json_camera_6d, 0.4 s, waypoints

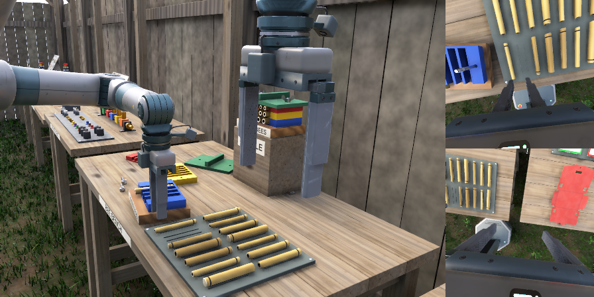R 74 30 531, -2 96 27, 51 25 -82, 128. L -162 157 970, -2 96 28, 47 26 -85, 34. Base. Camera 495, 2 -96 -28
{"right": {"position": [0.074, 0.030, 0.531], "rotation": [0.860, -0.123, 0.496, 0.510, 0.247, -0.824], "gripper": 0.128}, "left": {"position": [-0.162, 0.157, 0.970], "rotation": [0.884, -0.111, 0.454, 0.467, 0.256, -0.846], "gripper": 0.034}, "base": [0.000, 0.000, 0.000]}

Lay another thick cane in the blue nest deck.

{"right": {"position": [0.074, 0.031, 0.531], "rotation": [0.860, -0.124, 0.495, 0.510, 0.247, -0.824], "gripper": 0.128}, "left": {"position": [-0.113, 0.211, 0.884], "rotation": [0.861, -0.125, 0.493, 0.509, 0.245, -0.825], "gripper": 0.034}, "base": [0.000, 0.000, 0.000]}
